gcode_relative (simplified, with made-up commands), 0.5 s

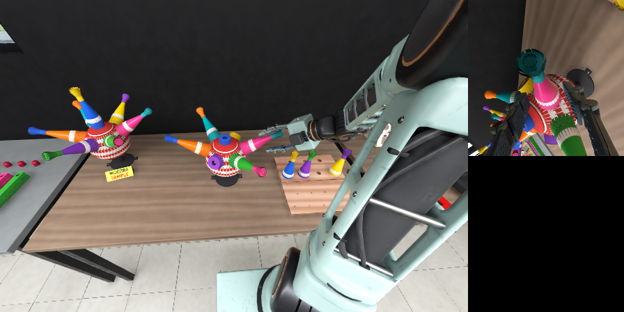R 497 -39 228, 54 55 -64, -47 -43 -77, 58. Base. Camera 1 129 661, 70 -5 -71, -7 -100 0

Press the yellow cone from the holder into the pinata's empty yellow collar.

G91 G1 X-61.9 Y-88.0 Z-2.3 A-13.4 B-8.9 C8.1 S57.7
